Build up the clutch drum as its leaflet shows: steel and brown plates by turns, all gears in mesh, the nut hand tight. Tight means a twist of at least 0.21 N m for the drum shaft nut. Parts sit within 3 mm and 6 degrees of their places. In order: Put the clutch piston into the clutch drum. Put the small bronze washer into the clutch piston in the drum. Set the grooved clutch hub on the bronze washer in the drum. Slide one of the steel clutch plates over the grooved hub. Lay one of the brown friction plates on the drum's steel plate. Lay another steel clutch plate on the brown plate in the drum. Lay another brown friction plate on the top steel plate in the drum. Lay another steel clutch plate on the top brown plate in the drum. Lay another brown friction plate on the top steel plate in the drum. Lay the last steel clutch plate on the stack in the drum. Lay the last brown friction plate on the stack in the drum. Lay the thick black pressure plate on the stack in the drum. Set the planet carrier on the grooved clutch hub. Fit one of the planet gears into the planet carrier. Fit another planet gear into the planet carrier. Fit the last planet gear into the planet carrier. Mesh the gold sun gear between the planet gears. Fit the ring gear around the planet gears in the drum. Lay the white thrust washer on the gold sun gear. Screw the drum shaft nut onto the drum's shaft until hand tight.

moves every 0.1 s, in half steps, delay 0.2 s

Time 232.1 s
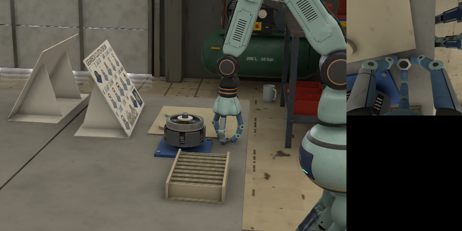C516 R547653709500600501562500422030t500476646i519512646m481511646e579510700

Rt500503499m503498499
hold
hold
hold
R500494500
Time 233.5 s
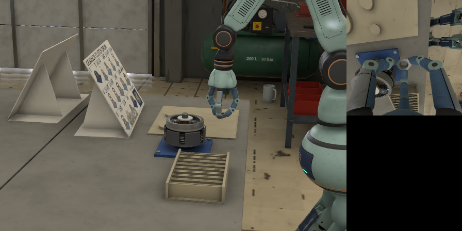C516 R540627705500600501572501431027t500477646i518511646m483510646e597500695

R407482453500456500500
R421496459498464501500
R449510473498476501500t500503499i496498498m504498498
R474522488m505497498
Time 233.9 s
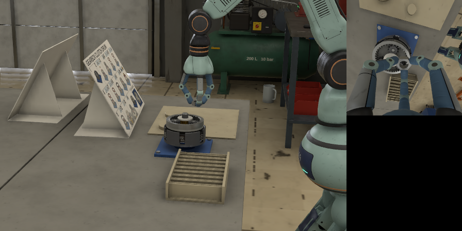C516 R520617695500600501592500461027t500477646i518511646m483510646e590503693

R491520496498498501500m504498498
Rt500502499i497498499m503498499
hold
hold
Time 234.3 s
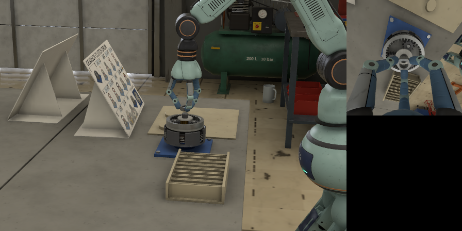C516 R513620691500600500596500471027t500477646i518511646m483510646e583507692

hold
R500502500
R502504499
R502508499501500502500
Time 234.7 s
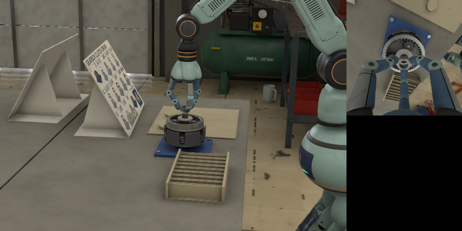C516 R513620691500600500596500471027t500477646i518511646m482510646e583507692

R499510498
R500510500
R500510500
R500510500
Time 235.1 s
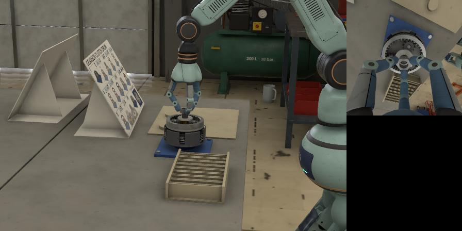C516 R513622691499600500596501471027t500477646i518511646m482510646e582507692

R502510499
R500508500
R500508500
R500508500
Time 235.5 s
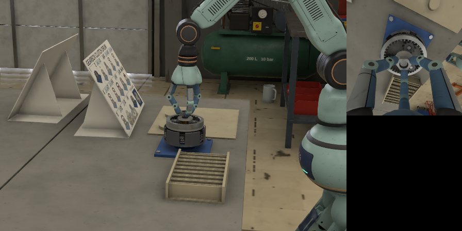C516 R513624691499600500596501471027t500477646i518511646m482510646e581508692

hold
R500498500t500503499m504497498
hold
hold
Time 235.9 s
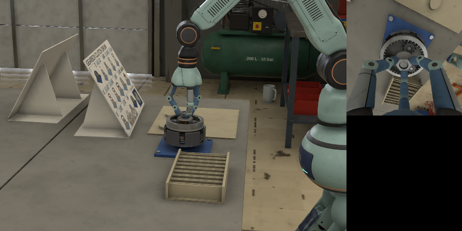C516 R513625691499600500596501471027t500477646i518510646m482510646e581508692

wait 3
R500500500500524500500t500502499i497499499m503498498
R500500500500566500500
R500502500498598501500
R501504502498608501500
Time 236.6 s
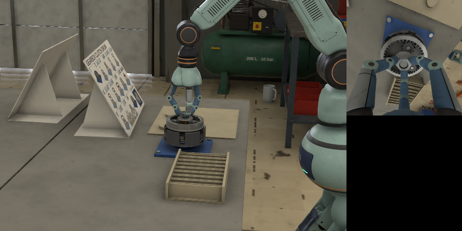C516 R513625691499600500591501458027t500477646i519510646m483510646e581508692

R501504502498610501500t500503499i496498498m504497498
R500504500500608500500t500504499m505496498
R500502500500608500500
R501502502498610501500
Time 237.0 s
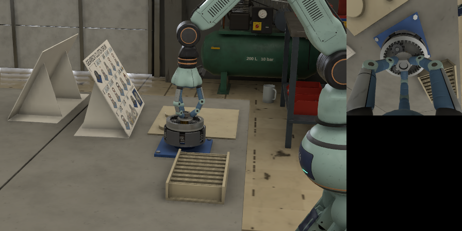C516 R513625691499600500534500406027t500477646i518510645m482511645e581508692

R503502501498610501500i496499499
R503502501497608499500m505495498
R503502501497608499500
R503502501500610500500
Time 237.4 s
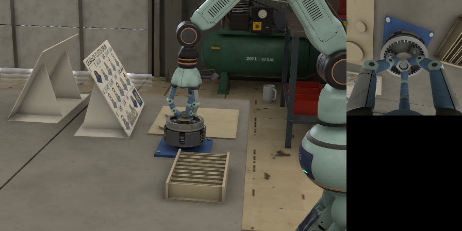C516 R513625691499600500454500411027t500478646i517511645m482511646e581508692

R502502499500608500500
R502502499498608501500i497497498m506494497
R503502501498610501500
R503502501497608499500
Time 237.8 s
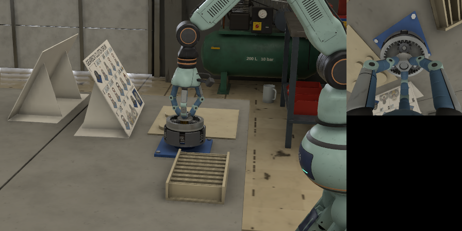C516 R513625691499600501404499473027t500478646i517511646m482511646e580508692

R503502501497608499500
R503502498498610501500i495498498m506493497
R503502498500610500500
R503502498500608500500m505493497
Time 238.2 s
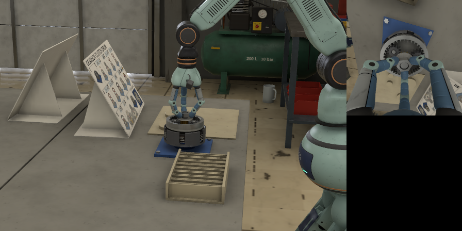C516 R513625691499600500414500551027t500478646i519511646m483511646e580508692

R502502499498608501500
R502502499498610501500
R502502499498608501500
R501502497498608501500
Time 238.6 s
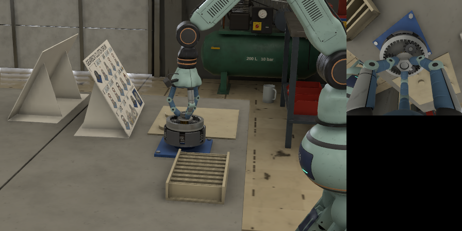C516 R513625692499600500479500598027t500478646i518511646m483510645e580508692

R501502497498608501500
R501502497498610501500
R502502499500610500500
R502502499500608500500
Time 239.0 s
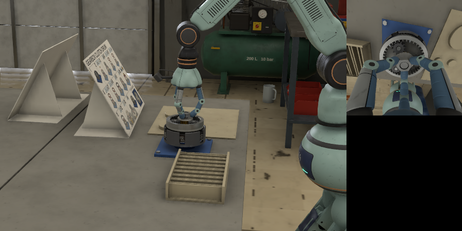C516 R513626691499600500557500582027t500478646i518511645m483510645e580508692

R501502497498584501500m505496498
R499502498498542501500
hold
hold
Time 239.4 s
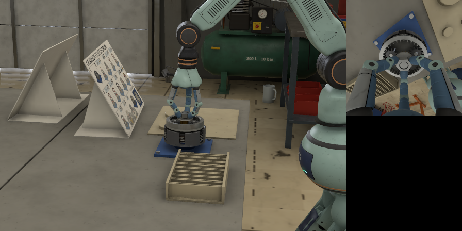C516 R513626691499600500596501529027t500478646i519510645m483509645e580508692

R499498498t500503499i496499499m504497498
R498494497500490500500t500501500i499500500m501499500
R498494497502452499500t500499500i501500500m499500500
R499496498502412499500t500496500i502501499m497501500
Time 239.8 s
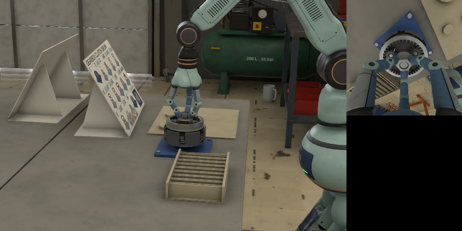C516 R513625691499600500596501528027t500478646i519511646m483510645e580508692

R500500500502394499500i502501499m497502500
R500500500500390500500
R500500500500390500500i501499500
R500500500502390499500
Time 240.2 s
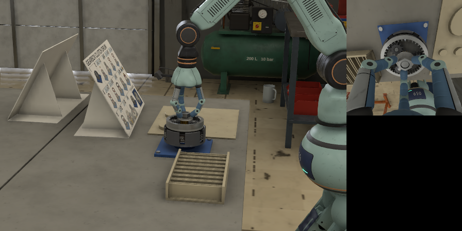C516 R513625691499600501560500580035t500474646i522514646m479511646e581508692

R500500500502390499500t500499500m498501500
R500500500502390499500i501500500m497502500
R500500500502388499500i501501501m497502501
R500500500501390497500t500499501
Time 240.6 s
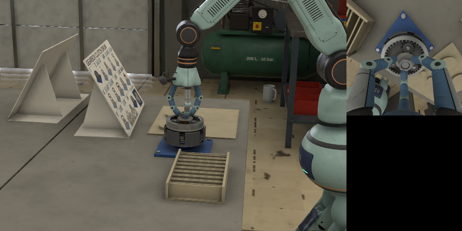C516 R513625691499600500481499598036t500473646i523513646m478512646e581508692

R500500500501388497500
R500500500500388500500
R500500500500388500500
R500500500502390499500
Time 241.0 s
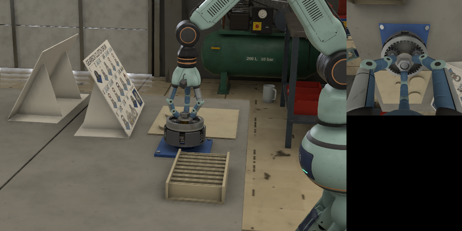C516 R513625691500600500415500552040t500472647i524514647m476514647e580508692

R500502500502390499500
R500502500502388499500
R500500500502388499500
R500498500502388499500
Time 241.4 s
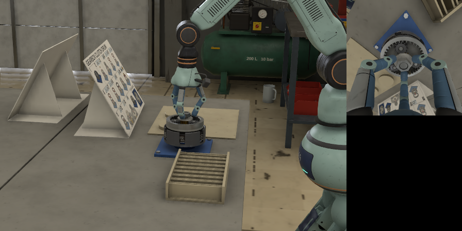C516 R513625691499600500404500472040t500472647i524514647m476514647e581508692

R500500500502390499500
R500500500502388499500
R500500500502388499500
R500500500502388499500
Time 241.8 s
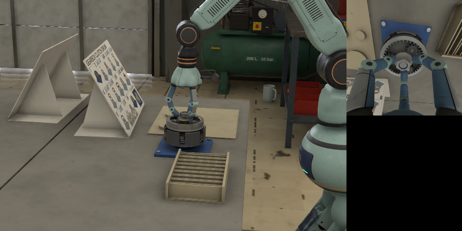C516 R513625691499600500457500410040t500472647i524514647m476514647e581508692

R500500500502390499500
R500500500499390498500
R500500500499388498500
R500500500502394499500
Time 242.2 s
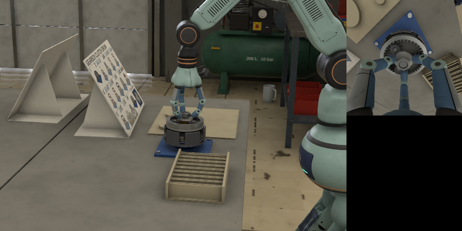C516 R513625691499600500537501407040t500472647i524514647m476514647e581508691

R500500500503434501500
hold
hold
hold
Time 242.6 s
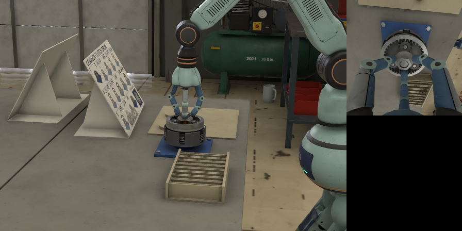C516 R513625691500600501584501445040t500472647i524514647m476514647e580508692

Rt500506500i496497500m505498500
R500500500500510500500
R500500500498546501500t500506500i495497500m505497500
R500500500498586501500t500501500i495497500m504497500
R502500499498606501500i495498500m504497500
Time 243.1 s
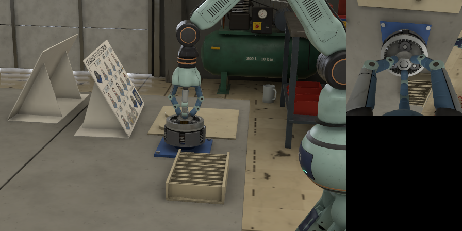C516 R513625691499600501579501439032t500476647i521512647m480512647e581508691

R502500499498612501500t500506498i495498498m504498498
R500500500498612501500t500511495i491496495m508495495
R500502500497612499500t500515494i487494493m513493493
R502500499497612499500
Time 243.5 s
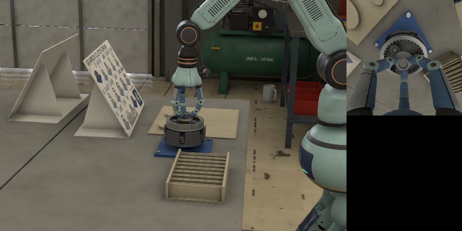C516 R513625691499600500514500401028t500476648i518510647m482510647e581508692

R502498499500610500500i489493494
R501500497500610500500t500512495i490492494
R501500497498612501500m513492493
R502498499498610501500
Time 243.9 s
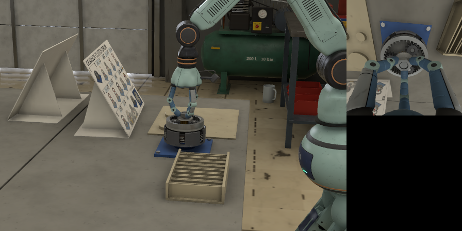C516 R513625691500600501435500424026t500479647i517511646m482511646e581508692

R502498499498612501500
R502500496498612501500
R502500496498610501500
R501498497498612501500m512491493
